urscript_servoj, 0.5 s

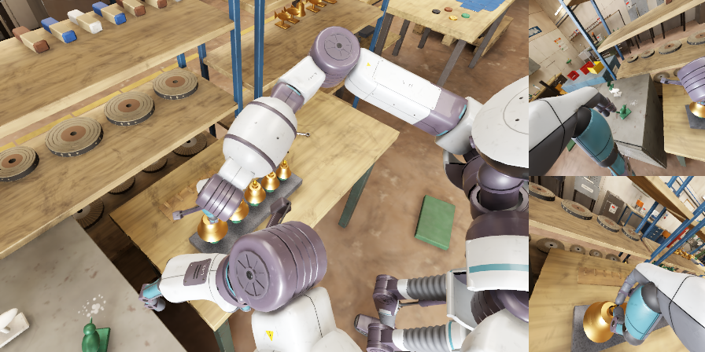R joints 137 4 -115 88 -95 93 -44, 748 100 186, 0 2 -100, 57 -82 -1, 0, tips 23 46 134, 28 71 134, 9 56 79. L joints 107 75 -43 123 75 -103 54, 592 399 438, 0 -1 -100, -97 -24 0, 119, tips 21 14 152, 30 -130 154, 6 -130 154. Torso joints 436. Base. Camera 445 544 992, 20 -61 -77, -94 -34 3
servoj([2.3879, 0.0729, -2.0138, 1.5425, -1.6640, 1.6216, -0.7703]) # right
rq_move(255) # right
set_thumb([0.023, 0.046, 0.134]) # right
set_index([0.028, 0.071, 0.134]) # right
set_middle([0.009, 0.056, 0.079]) # right
servoj([1.8720, 1.3008, -0.7571, 2.1457, 1.3117, -1.7902, 0.9354]) # left
rq_move(0) # left
set_thumb([0.021, 0.014, 0.152]) # left
set_index([0.030, -0.130, 0.154]) # left
set_middle([0.006, -0.130, 0.154]) # left
set_torso([0.436])
set_base([0.000, 0.000, 0.0000])

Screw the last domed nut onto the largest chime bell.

servoj([2.2160, -0.0524, -1.8837, 1.0873, -1.3032, 2.0132, -0.0593]) # right
set_thumb([0.028, 0.058, 0.127]) # right
set_index([0.028, 0.067, 0.133]) # right
servoj([1.8564, 1.2965, -0.7376, 2.1467, 1.3092, -1.7958, 0.9350]) # left
set_base([0.000, 0.000, -0.0003])
